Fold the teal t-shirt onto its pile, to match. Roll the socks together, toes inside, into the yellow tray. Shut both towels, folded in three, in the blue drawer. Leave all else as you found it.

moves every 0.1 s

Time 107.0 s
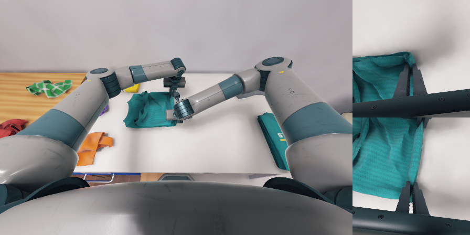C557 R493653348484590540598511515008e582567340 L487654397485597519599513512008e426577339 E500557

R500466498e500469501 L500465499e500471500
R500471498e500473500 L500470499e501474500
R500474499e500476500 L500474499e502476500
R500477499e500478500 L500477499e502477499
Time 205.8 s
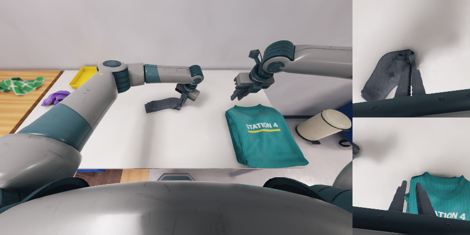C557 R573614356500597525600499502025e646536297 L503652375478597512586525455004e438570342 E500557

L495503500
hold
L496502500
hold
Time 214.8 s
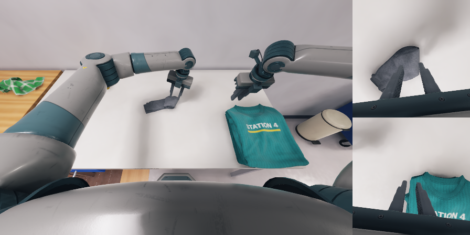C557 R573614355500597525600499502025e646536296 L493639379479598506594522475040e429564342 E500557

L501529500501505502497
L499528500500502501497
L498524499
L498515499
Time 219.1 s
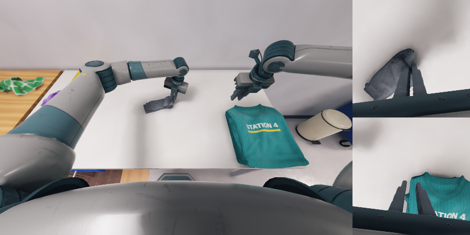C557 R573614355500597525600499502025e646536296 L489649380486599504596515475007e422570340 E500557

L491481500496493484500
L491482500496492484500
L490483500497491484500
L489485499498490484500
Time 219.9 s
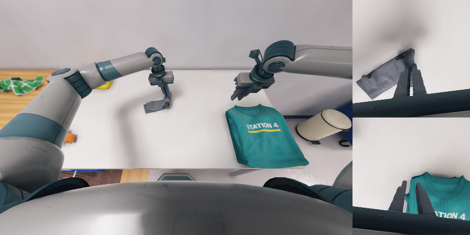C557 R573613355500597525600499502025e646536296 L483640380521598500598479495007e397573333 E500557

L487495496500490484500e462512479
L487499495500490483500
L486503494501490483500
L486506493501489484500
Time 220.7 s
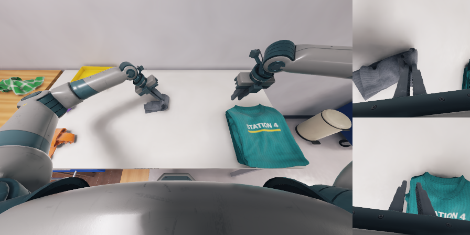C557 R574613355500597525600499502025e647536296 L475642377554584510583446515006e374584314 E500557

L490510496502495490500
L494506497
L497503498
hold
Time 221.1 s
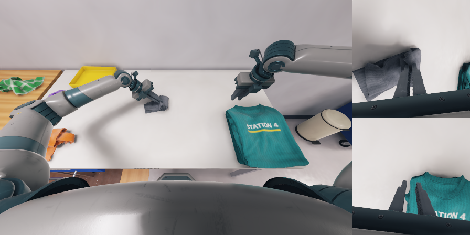C557 R574613355500597525600499502025e647536296 L472645376560579514577439517006e369588309 E500557

hold
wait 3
L501500499
hold
hold
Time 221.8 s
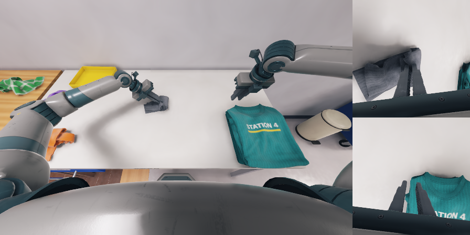C557 R574613355500597525600499502025e646536296 L472645376560579514577438517006e369588309 E500557

hold
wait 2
L500499499500500499518
hold
hold
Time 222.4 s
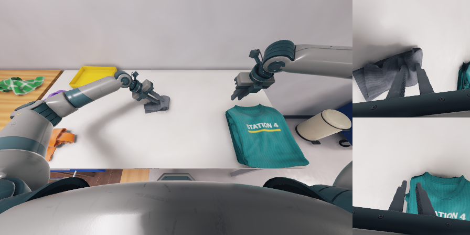C557 R574613355500597525600499502025e647536296 L472645376561578514576438517024e369588308 E500557

hold
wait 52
L494493497500500501500
L488486496499500502500
L484478495499500504500
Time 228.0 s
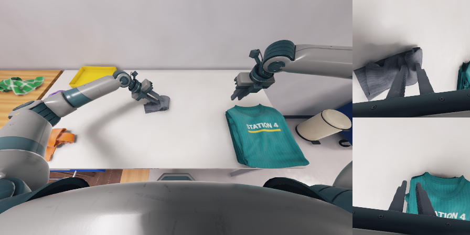C557 R574613355500597525600499502025e646536296 L471644375560579514577439518024e368587308 E500557

L484474495499500507505
L489475497498501511500
L495478498497501516500
L503481500496502519500
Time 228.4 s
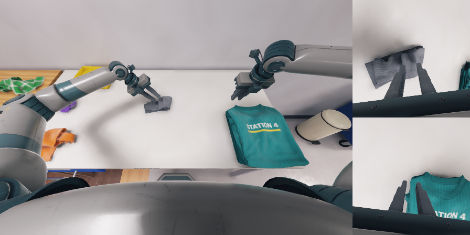C557 R574613355500597525600499502025e647536297 L467636375551585512583447518029e368581311 E500557

L506483501496502521506e533471538
L509487501495502521500
L510491501496502521500
L510495501496502521500
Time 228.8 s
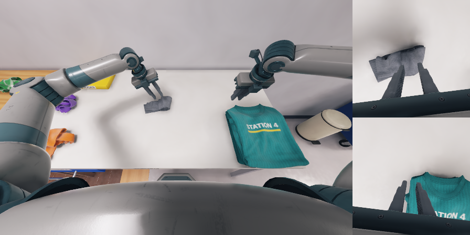C557 R574613355500597525600499502025e646536296 L469632375531595506593469519035e378572323 E500557

L511497501497503521500
L512499502497503521500
L513500501497503522500
L514501502497503522500
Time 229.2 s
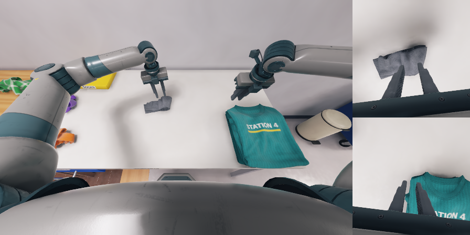C557 R574613355500597525600499502025e646536296 L473632376507600501598493516035e394566333 E500557

L515500502498504521507
L514501501498503518500
L511500501498502514500
L507500500499501508500
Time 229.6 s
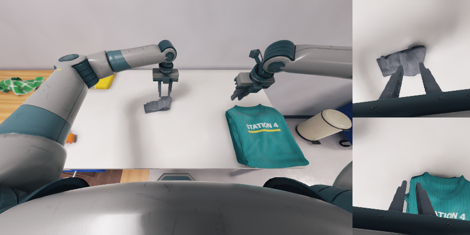C557 R573613355500597525600499502025e646536296 L478633377486599498598514513042e411563340 E500557

L503499500500501504500
hold
hold
hold
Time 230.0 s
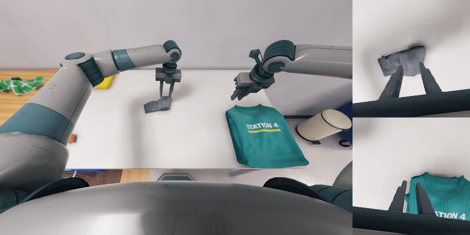C557 R573613355500597525600499502025e646536296 L479633377482598498598518512042e415562340 E500557

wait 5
L498499499
hold
hold
hold
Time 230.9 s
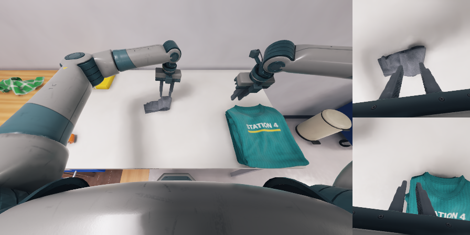C557 R573613355500597525600499502025e646536296 L479633377482598498598518512042e414562340 E500557

L504503498500502501500
L509509497500505503500
L513517497500508505500
L513524498500509505500e526508503
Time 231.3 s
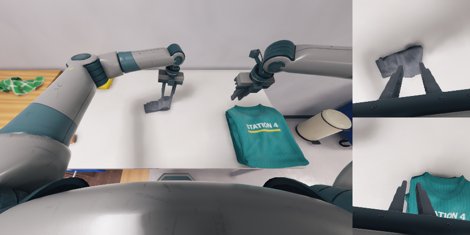C557 R573613355500597525600499502025e646536296 L482636376479598499597521506042e418563341 E500557

L509530498500507504500
L503534498500504502497
L499532498
L498526499
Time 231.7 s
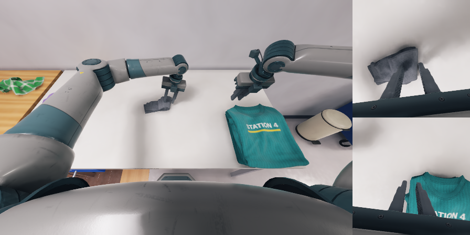C557 R573613355500597525600499502025e646536296 L483647376476597499597524502039e423568341 E500557

L498516499
hold
hold
hold
hold
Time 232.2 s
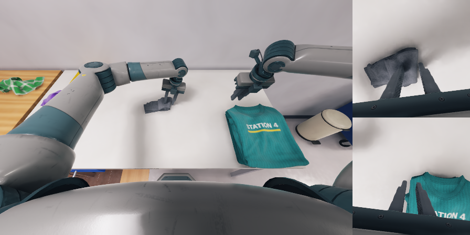C557 R573613355500597525600499502025e646536296 L483650376476597500597524502039e423571340 E500557

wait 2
L499501499
L499502499
L499503499
L499503499
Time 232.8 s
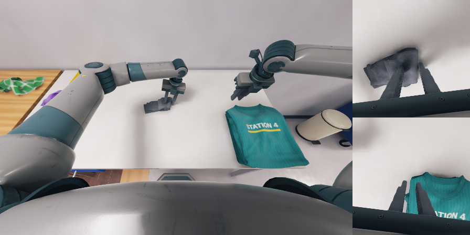C557 R573613355500597525600499502025e646536296 L483651376476597500597524502039e423571340 E500557

L499503499
L499503499
hold
L499502499500500500494
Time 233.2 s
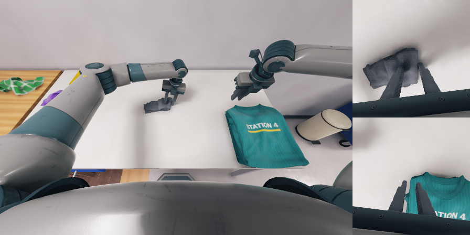C557 R573613355500597525600499502025e646536296 L483651376476597500597524502039e423571340 E500557

L498502499
L497502499500500500496
L497502499
L496502499500500499494
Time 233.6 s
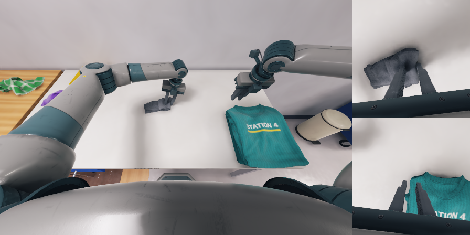C557 R573613355500597525600499502025e646536297 L483651376475597500597525502030e423571340 E500557

L496502499
L496502499500500499495
L495502499
L495503499500500499495
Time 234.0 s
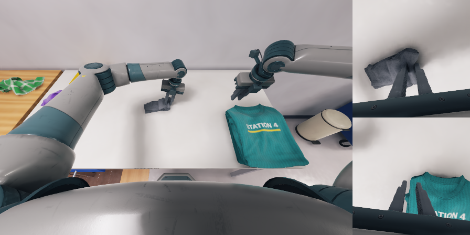C557 R573613355500597525600499502025e646536297 L482651376476597500597524502020e422571340 E500557

L495503499
L495503499500500500494
L495502499500500500500
L495502499500500500494
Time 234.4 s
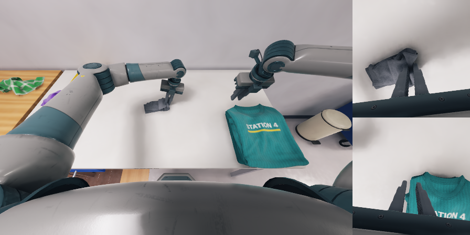C557 R573613355500597525600499502025e646536297 L481651377476597500597524502012e421571340 E500557

L494502499500500500494
L494503498
hold
L496502499
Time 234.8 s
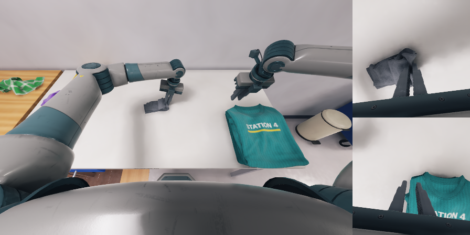C557 R573613355500597525600499502025e646536297 L480651376475597500597525501008e420571340 E500557

L497502499
hold
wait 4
L497498499500499497500
L495495499500499494500
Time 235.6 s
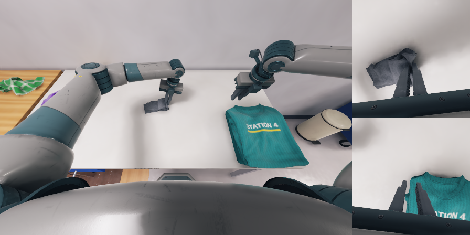C557 R573613355500597525600499502025e646536297 L479650376477597500597523502008e420571340 E500557

L491490499500498489500
L489485499500497486500
L488482499501496484500
L487481499501496484500
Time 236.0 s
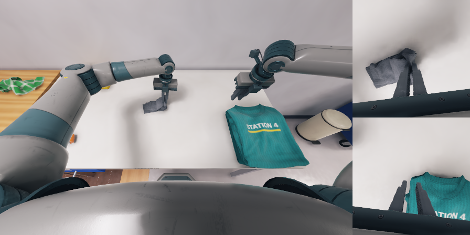C557 R573613355500597525600499502025e646536296 L477646376491600500600509505008e409571337 E500557

L487482498501496483500
L486482498501496483500
L485483497501495483500
L484483497502495483500
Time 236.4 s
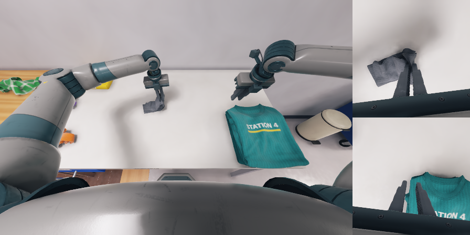C557 R573613355500597525600499502025e646536296 L472641376510599501599490510007e394571332 E500557

L484485496502495483500
L484487496502495483500
L484491495502495483500
L483496495502494482500
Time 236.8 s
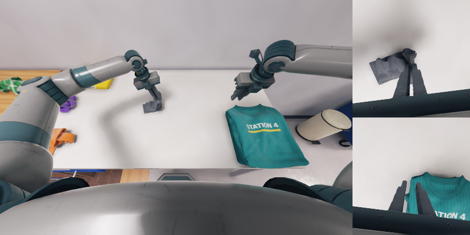C557 R574613355500597525600499502025e646536296 L467637374529596505595471515007e380574323 E500557

L483502494502495482500e461513467
L482507493503495483500
L483510493503495483500
L484512494503495484500
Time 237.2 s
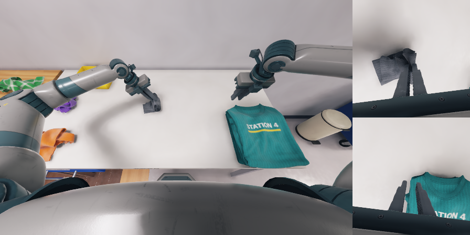C557 R574613355500597525600499502025e647536296 L462639373546588510586453519007e368578312 E500557

L485514494503495485500
L485515495503496487500
L488513496503497489500
L491511497502498492500
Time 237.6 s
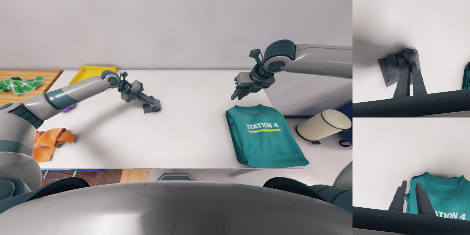C557 R574613355500597525600499502025e647536296 L458644371558580515578441520007e360583302 E500557

L494507498
L497503498501499498500
L499500499
hold
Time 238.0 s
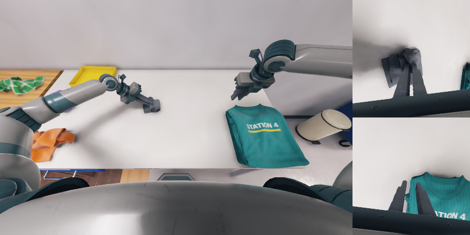C557 R574613355500597525600499502025e647536297 L457645371560579516576438521007e358584298 E500557

hold
hold
hold
L501500499
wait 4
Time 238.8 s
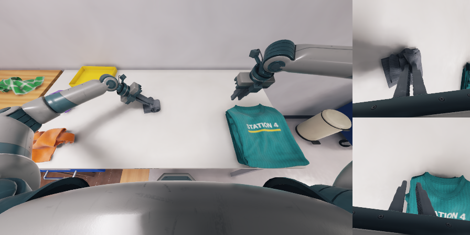C557 R574613355500597525600499502025e647536297 L457646371560579516576438521007e358585299 E500557

hold
hold
L500499499500500500517
hold
hold
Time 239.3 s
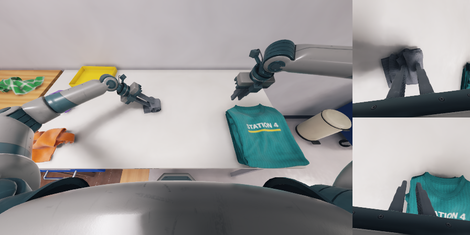C557 R574613355500597525600499502025e647536297 L457646371560579516576438521024e358585299 E500557

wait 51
L495493498
L490485497500501501500
L486477496499501503500
L486472496499501505505
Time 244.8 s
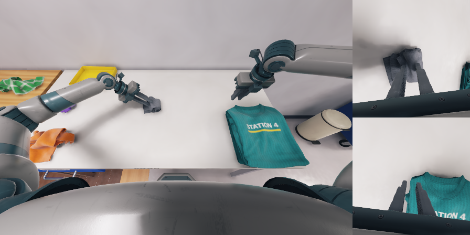C557 R574613355500597525600499502025e647536296 L454642371559579516577439520024e357582298 E500557

L491473497497501510500
L497476498496502515500
L504480500495502519500
L508483501495502521507
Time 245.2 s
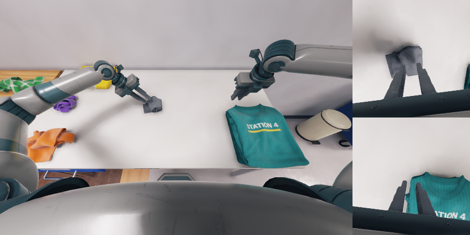C557 R574613356500597525600499502025e647536297 L453634370547587511585451521029e359576304 E500557

L510486502495502521500
L511490502496502521500e538479542
L511494502496502521500
L512497502496502521500
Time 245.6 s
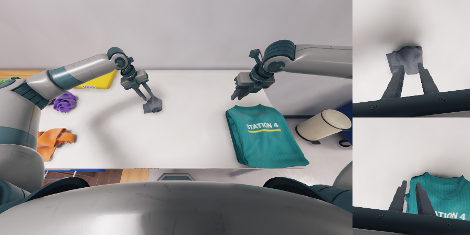C557 R574613355500597525600499502025e646536296 L456631371526596505594474521036e370570317 E500557

L513499502496502521500
L513500502496501521500
L515500502496501521500
L515501502496502521506
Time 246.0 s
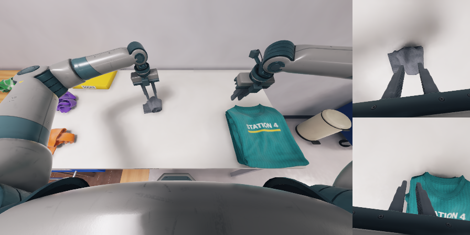C557 R574613355500597525600499502025e646536296 L460632372503600500598498520036e385566329 E500557

L514501502497502518500
L511501501498501515500
L507500500
L503499499499500504500
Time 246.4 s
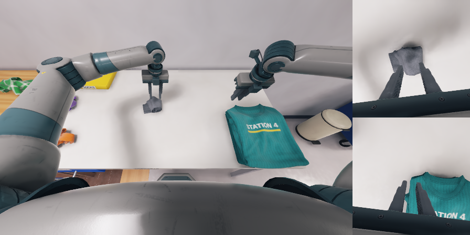C557 R573614355500597525600499502025e646536296 L464632373485599497597516519042e399563336 E500557

hold
hold
hold
hold
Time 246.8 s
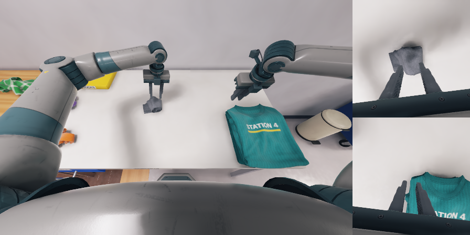C557 R573613355500597525600499502025e646536296 L465632373484599496597517519042e400563336 E500557

L504504498500501502500
L509509498500502504500
L511518498500503506500
L510525498500503506500
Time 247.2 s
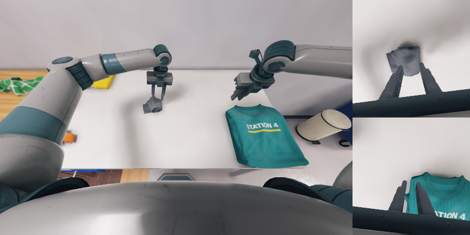C557 R573613355500597525600499502025e646536296 L468636373479598496596521516042e404564337 E500557

L506532498
L502534498500501502497e511516500
L499531499
L498526499
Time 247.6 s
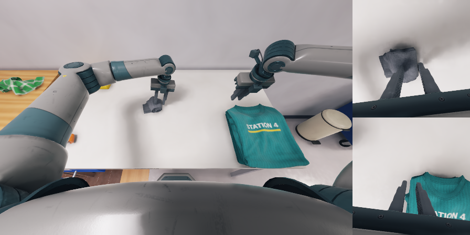C557 R573613355500597525600499502025e646536296 L469646372476597496596524515039e409569338 E500557

L498516499
hold
hold
hold
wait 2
